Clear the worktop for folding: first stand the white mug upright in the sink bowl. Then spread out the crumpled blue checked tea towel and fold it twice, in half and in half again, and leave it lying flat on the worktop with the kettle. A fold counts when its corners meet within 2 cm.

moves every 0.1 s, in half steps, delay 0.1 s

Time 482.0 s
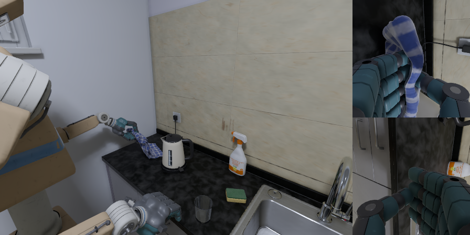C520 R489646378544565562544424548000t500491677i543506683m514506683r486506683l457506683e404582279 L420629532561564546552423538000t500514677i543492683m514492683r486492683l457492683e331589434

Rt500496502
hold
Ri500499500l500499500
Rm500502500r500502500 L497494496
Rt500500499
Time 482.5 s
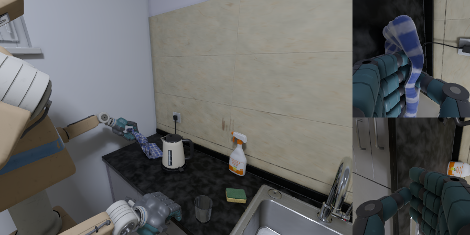C520 R489646378544565562544424548000t500488679i543507683m514507683r486507683l457507683e404582279 L420628532561564546552423539000t500514677i543492683m514492683r486492683l457492683e331589434

Rt500510495i500494498m500496498r500496498l500494498
Rt500520490i500490496m500492496r500492496l500490496 L498498499
Rt500522488i500489495m500491495r500491495l500489495
Rt500515493i500493497m500494497r500494497l500493497
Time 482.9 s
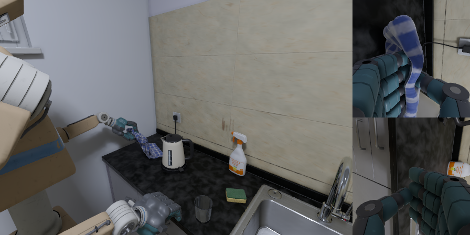C520 R489646378544565562544424548000t500491677i543505683m514505683r486505683l457505683e404582279 L419628532561564546552424539000t500514677i543492683m514492683r486492683l457492683e331588435

Rt500509496i500495498m500497498r500497498l500495498
Rt500503498i500498499m500500499r500500499l500498499
R497498501503500499500t500500499i500499500m500502500r500502500l500499500
R494500508503496499500t500490501i500508501m500512501r500512501l500508501
R486502520505490498500t500475503i500516501m500525502r500525502l500516501 L499496497
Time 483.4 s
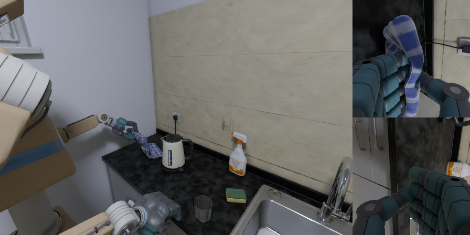C520 R488646379544564563543423547000t500489677i543508683m514508683r486508683l457508683e404582279 L419628532561564546552424539000t500514677i543492683m514492683r486492683l457492683e331588435

R476502539511482497500t500470503i500522501m500531502r500531502l500522501
R468506553516476495500t500474502i500516500m500523500r500523500l500516500
R465508563519470494500i500513500m500515500r500515500l500513500
R462508566519468494500t500492500i500506499l500506499
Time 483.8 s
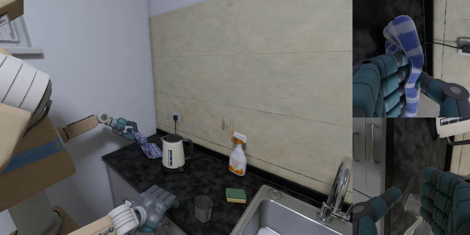C520 R482648391534555576532417546045t500463680i543533684m514533684r486533684l457533684e404585284 L419628532561564546552424539000t500514677i543492683m514492683r486492683l457492683e331588434

R460508569519468494500
R460508569518466496500
R460508569520466497500m500501500r500501500
R460508569521466495500
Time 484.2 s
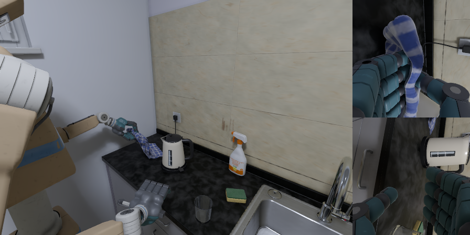C520 R473650407517542589518410539052t500460680i543537684m514537684r486537684l457537684e409590292 L419628532561564546552424539000t500514677i543492683m514492683r486492683l457492683e331589434

R460508569519466494500
R462508570519466494500t500501501m500499500r500499500
R461510572519468494500
R462510570518468496500t500501500
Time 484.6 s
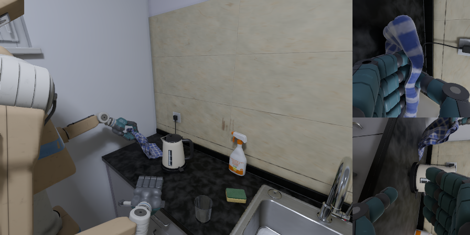C520 R464652423496528596504404528051t500460680i543536684m514536684r486536684l457536684e418595304 L419628532561564546552424539000t500514677i543492683m514492683r486492683l457492683e331589434

R463506564516468495500
R470504554513474496500
R478504538510482498500
R486502522505488498500
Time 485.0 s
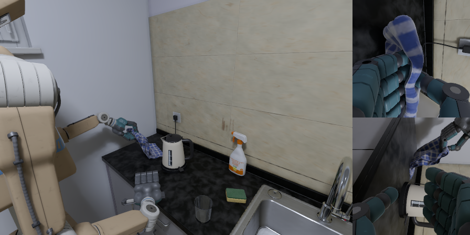C520 R457654435479518596496402518050t500461680i543536684m514536684r486536684l457536684e427598316 L420629532561564546552424539000t500514677i543492683m514492683r486492683l457492683e331589434

hold
hold
hold
hold
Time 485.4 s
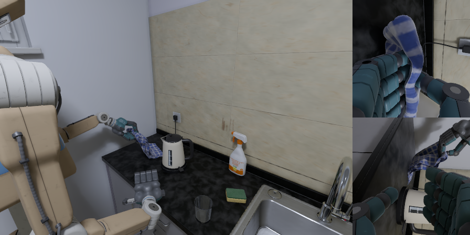C520 R456654436477518596495402517050t500461680i543536684m514536684r486536684l457536684e428598318 L419628532561564546552424539000t500514677i543492683m514492683r486492683l457492683e331589434

hold
hold
R501496498
R502496496
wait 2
